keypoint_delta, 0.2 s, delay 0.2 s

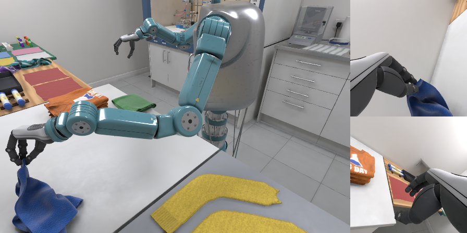R -300 321 1172, -37 93 -7, -91 -37 -16, 50, tips 15 14 124, 21 79 125, 4 79 125. L -417 392 400, -48 85 -21, 88 48 -6, 0, tips 16 -36 126, 22 -50 126, 3 -47 125. Base. Camera 1364, 0 54 84, 100 0 0

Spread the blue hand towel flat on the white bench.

R501500500t500501500i500500500m500499500 L545448507486497516487495515t501484495i498510496m501503498 B500500500
